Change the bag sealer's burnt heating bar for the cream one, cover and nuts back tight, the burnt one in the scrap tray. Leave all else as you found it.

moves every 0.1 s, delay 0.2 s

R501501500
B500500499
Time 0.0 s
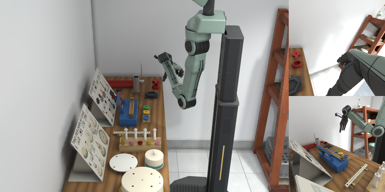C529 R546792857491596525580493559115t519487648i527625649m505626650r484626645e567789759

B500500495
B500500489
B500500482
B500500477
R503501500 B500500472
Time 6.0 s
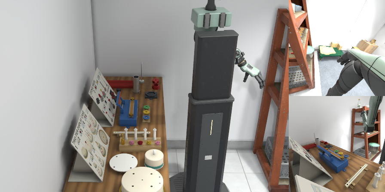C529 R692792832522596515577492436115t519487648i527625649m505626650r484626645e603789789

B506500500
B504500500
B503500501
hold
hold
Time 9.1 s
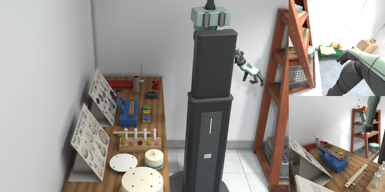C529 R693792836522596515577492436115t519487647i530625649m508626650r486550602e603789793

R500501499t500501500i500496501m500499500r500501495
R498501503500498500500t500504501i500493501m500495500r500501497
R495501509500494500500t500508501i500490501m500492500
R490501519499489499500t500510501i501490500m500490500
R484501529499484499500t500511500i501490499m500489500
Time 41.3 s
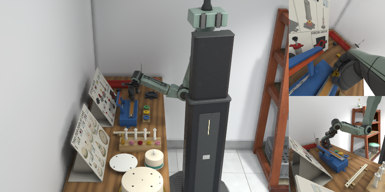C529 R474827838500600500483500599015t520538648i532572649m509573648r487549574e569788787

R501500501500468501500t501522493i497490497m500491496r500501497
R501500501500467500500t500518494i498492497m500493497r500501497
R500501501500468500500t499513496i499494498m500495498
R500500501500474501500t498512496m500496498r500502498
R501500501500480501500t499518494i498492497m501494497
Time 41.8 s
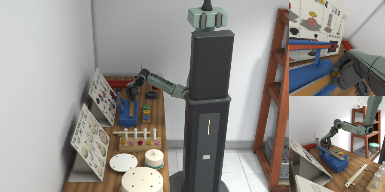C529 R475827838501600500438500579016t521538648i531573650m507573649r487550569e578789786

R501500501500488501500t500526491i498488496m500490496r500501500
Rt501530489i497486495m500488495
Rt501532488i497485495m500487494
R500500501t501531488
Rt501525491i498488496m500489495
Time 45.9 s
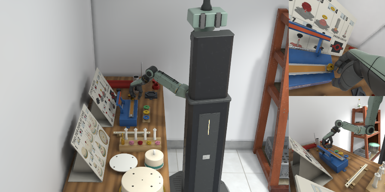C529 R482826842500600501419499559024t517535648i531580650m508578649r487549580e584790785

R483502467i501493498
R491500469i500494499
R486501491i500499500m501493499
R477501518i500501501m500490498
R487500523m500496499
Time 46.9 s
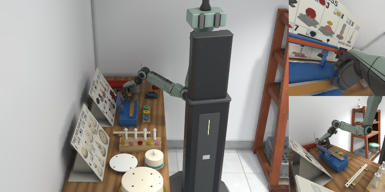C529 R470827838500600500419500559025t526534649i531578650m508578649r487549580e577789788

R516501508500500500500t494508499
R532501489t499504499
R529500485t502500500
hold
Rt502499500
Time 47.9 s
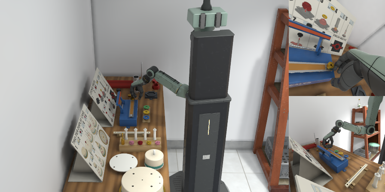C529 R483827842500600500419500559025t519534648i531578650m508578650r487549580e586790784

R502500500
Ri500500501
hold
hold
R491501496
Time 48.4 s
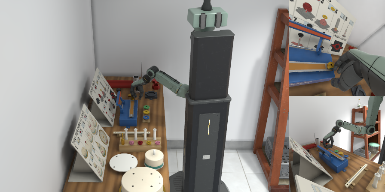C529 R484826842500600500419500559025t519534648i531578650m508578650r487549580e586790784

R481501490
R477501481i501501500
R478501470i502499499
R487501466i501493498
R492501471
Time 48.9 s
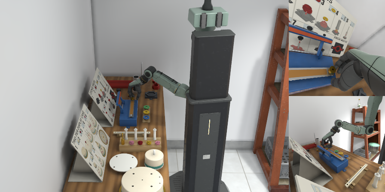C529 R478826839500600500420500560028t519534648i530584651m508578650r487549580e582790786

R485503495i500499500m500490498
R478502520m500490497
R491500523m500497499
R511500515m500501500
R522499514
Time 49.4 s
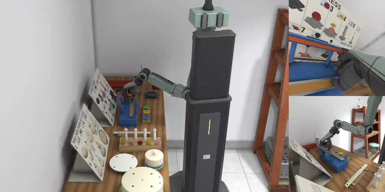C529 R468826834500600500419500559024t519534648i531578650m508577650r487549580e575789787

R522499518
R513500522t492501500
R506501521t492506499
R517501505t495506499
R531501488t499502499
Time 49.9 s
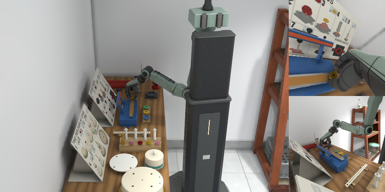C529 R474826842500600500419500559029t521529649i531578650m508578649r487549580e578789788

R518500482t502500500
R495499485
R481502482
R478504473
R486503468i499491498
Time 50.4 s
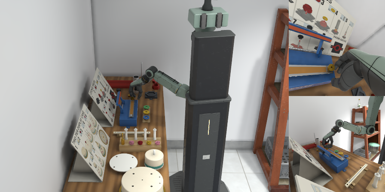C529 R480825841499600501420499560027t519534648i530583651m508578649r487549580e584790785

R493500472
R487501496i500499500m500491498
R478501522i500502500m499493498
R491500525i500502501m500499500
R512500516
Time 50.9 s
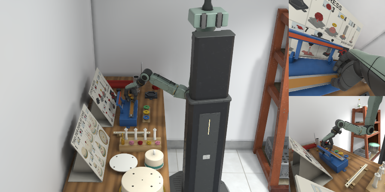C529 R471826830500600501419500559024t519534649i531576649m508579650r487549580e579790786

R520499512
R518499515
R509500520t492504499
R504502520t495506499
R518502506t498506499
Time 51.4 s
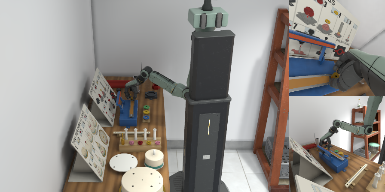C529 R474826840500600500419500559030t522529650i531578650m508578650r487549580e578789788

R533500489t501503499
R519499483t502500500
R493500487
R480502489
R478504488
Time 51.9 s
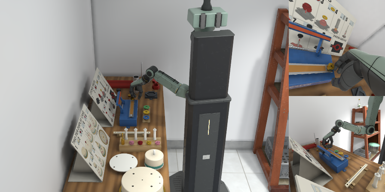C529 R482826841500600500419499559024t518535648i530579650m508578650r487549580e585790785

R486503488i501496499
R495500491i501496499
hold
hold
Rt500498500i499502500m500501500
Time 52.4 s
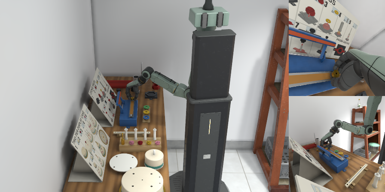C529 R475826838500600500419500559025t519534649i531579650m508578650r487549580e580790786

Rt500497500i499504500m500502500
hold
hold
hold
hold
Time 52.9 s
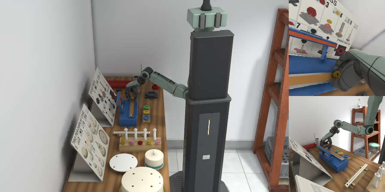C529 R474826837500600500419500559029t519532649i531580650m508581650r487549580e581790786

hold
hold
hold
hold
hold
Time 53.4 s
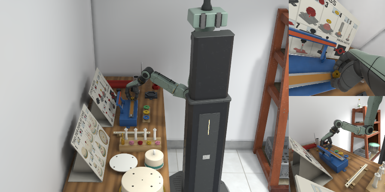C529 R475826837500600500419500559030t519531649i531581650m508581650r487549580e580790786

R502501502
R502501503
hold
hold
Rt501501500m500499500
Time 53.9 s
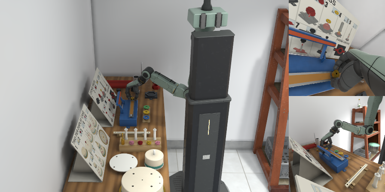C529 R475826838500600500419500559030t519531649i531581650m508581650r487549580e581790786

R501500501t501504500i500496500m500496500
R500499501t500505500i500495500m500494500
R500500501500497500500t500505500i500495500m500494500
R500500501500493500500t500504500i500495500
R501500501500484500500t501509498i499496499m500496498
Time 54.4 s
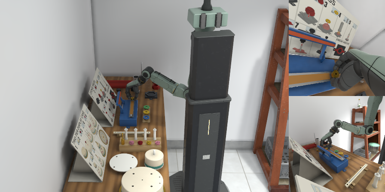C529 R475826838500600500419500559024t520535649i531578650m508577650r487549580e580790786

R502500500500475500500t503529489i498487495m499487493r500500497
R502499501500474501500t504541481i497481492m499481490r500500496
R501496501500481501500t502536484i498483493m499484492
R500494500500489500500t499536484i497481493m499484493r500500497
R500494499500495500500t497534485m499485493r500500497
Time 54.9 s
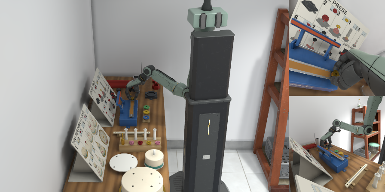C529 R475826838500600500404500529016t524538648i530575650m508572649r487549577e579789789

Rt498531487i497482494m500487494r500500497
Rt499527489i498484495m501488495r500501497
R501501501t499524491i498486496m501489496r500501497
Rt500522492i498488496m500490496r500501497
Rt500517494i498491497m500491496r500501497
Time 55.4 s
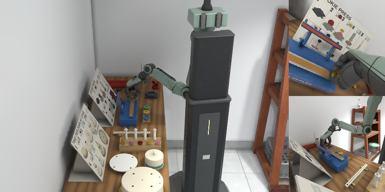C529 R475824838500600500402500519015t520539648i531575650m507573649r487549572e578789790

R501497500t501513496i498493498m500493497r500501497
R502493501500499500500t501508498i498495498m500494497
R505494508500498500500t501512497i498494498m500493497r500501499
R510498516499498500500t502515496i498492498m500492497
R515508525499498500500t502519494i498491497m500491496
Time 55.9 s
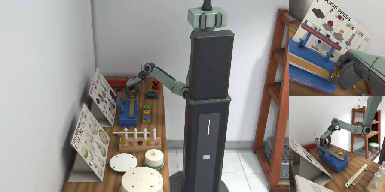C529 R475823838500600500402500519017t518538648i531574650m508574650r487551568e577789791

R519520533500498500500t502520494
R520528536t502521493i498489497m500489496
R520531535500499500500t503524492i498488496m500488495
R517529529501498500500t503526490i498487495m500487494
R513525521501498500500t503525491
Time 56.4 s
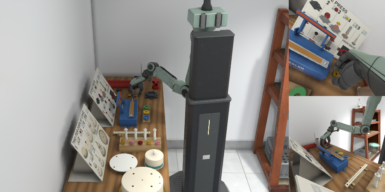C529 R482830853500600500401500515016t518538648i531574650m508574649r487551568e577788795

R509519513500498500500t503524492i497488496m500488495
R505515507
R503512502501499500500t503522493i497489497m500489496
R502509500t502514496i498493498m500493498
R501506499t500505499i499497499m500497499
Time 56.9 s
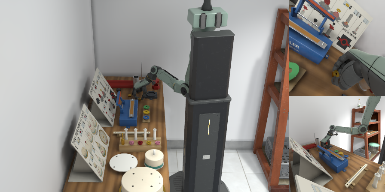C529 R488842864500600499401500512016t519538648i531574650m508573649r487551568e576788799

Rt499500500i500500499m500500499
R502501500t499500500
Rt500500499i500501500m500501500
Rt500500499m500501500
R501501500t500498499i500502500m500503500
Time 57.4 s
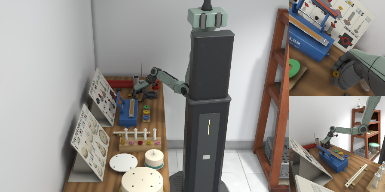C529 R488845864500600500401500511019t518536649i531576649m508574649r487551568e576788799

Rt500494500i500507500m500508500r500499503
Rt501489500i500512500m500512500r500499506
Ri499511500r500499506
R500501499t501494500i499508500r500499507
Rr500499506
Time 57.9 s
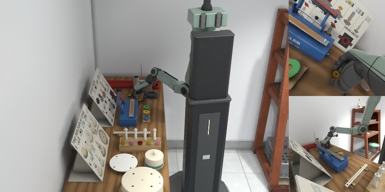C529 R488845864500600500401500511033t518530648i531583650m508583649r487550571e576788799

Rt500500501i500501501r500499505
Rt500500501
Rr500499501
R501499500t500499500m500501500
R501494500500499500500
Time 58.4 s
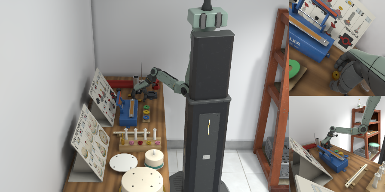C529 R488845863500600500401500511045t519525649i530589650m508588649r487549579e576788798

R501486499500499501500
R502479496501499502500i500499499
R504476489503499504500
R505478479505499507500
R507482472507499510500
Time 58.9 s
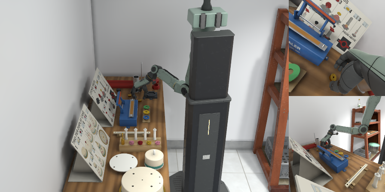C529 R488837862498600502400498509046t519524649i530589650m508589649r487548580e577788798

R507486469507499512500
R506488467506498513500
R504490464506498512500
R500490459503499509500
R492491455498498504500
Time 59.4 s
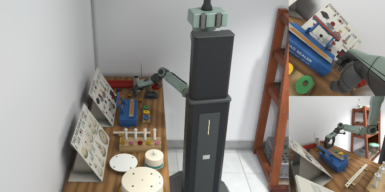C529 R489828846478596514403477505046t519524649i530588649m508589649r487548580e591790780

R485492456495497498500
R481495462493498492500
R479497467493498488500
R479499471493498487500
R481501474494498488500
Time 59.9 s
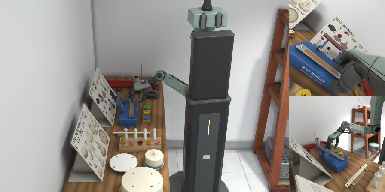C529 R482823823480598508402480504046t519524649i530588649m508589649r487548580e599790775

R485504478496498490500
R490507484497499493500
R495510492498500496500
R499510498
R501510500
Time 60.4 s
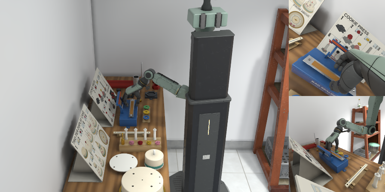C529 R474825811500600500400500502046t519524649i530588649m508589649r487548580e586790783

R502509500t500503500i500498500m500498500
R502508500t500507500i500495500m500494500
R501506501t500510500i500492500m500491500
Rt500504500i500495500m500496500
Rt500505500i500497501m500496501
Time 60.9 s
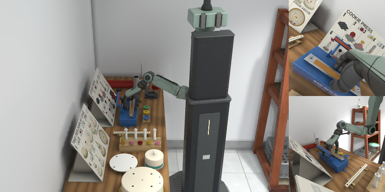C529 R474830810500600500400500502039t519527649i530585649m508585650r487548580e586790783

Rt500505500i500497501m500497501
Rt500504499i500499500m500498500
Rt501510498i500496499m500496498r500501497
Rt501514496i500495498m500494497r500500496
R502502500t501514497
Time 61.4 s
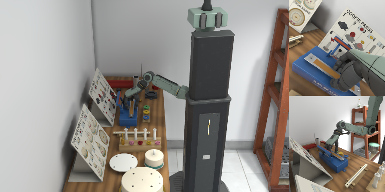C529 R474830811500600500400500502030t519530649i530580650m508580650r487548579e585790783

R502499500i499495499m500494498r500500497
R501495500r500500497
R501491501r500500497
R501489501r500501497
R502489500r500501497
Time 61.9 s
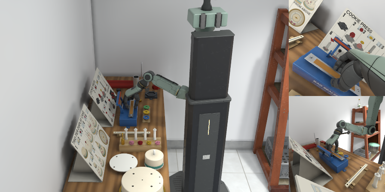C529 R474828810500600500400500502027t520533648i530579650m508579650r487549574e586790783

R501490500
R501492500r500501497
R501495500
hold
R502499501r500502499
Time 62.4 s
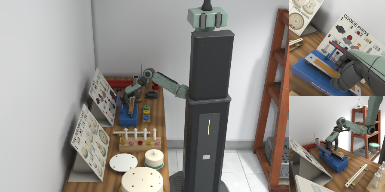C529 R474823811500600500400500502027t520533648i530579650m508579650r487550569e584790784

hold
hold
R502499504500498502500
R503497510500496504500
R504497519500493508500
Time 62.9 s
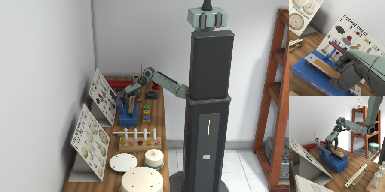C529 R474822811499600500400499502027t520533648i530579650m508579650r487552568e584790784

R505499528499490512500
R506501532499488512500
R506501533499488512500
R505502537498487509500
R505504541498486506500
